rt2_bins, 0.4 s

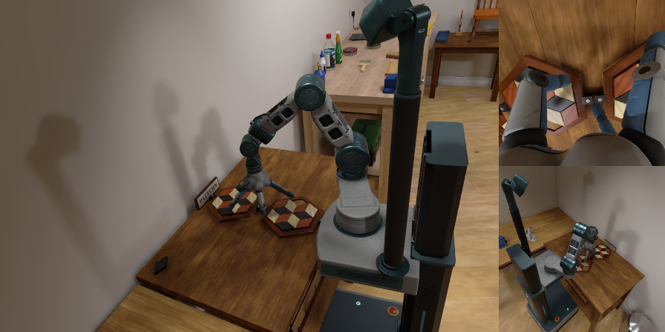R 434 -58 67, -5 8 -100, 49 -86 -9, 62, tips 0 -40 158, 124 0 138, 0 41 158, -124 0 138. Base. Camera -67 921 968, 39 -74 -54, -91 -37 -16

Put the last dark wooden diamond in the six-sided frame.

0 177 186 128 125 127 151 157 128 128 128 128 128 128 128 128 128 128 128 128 128 128 128
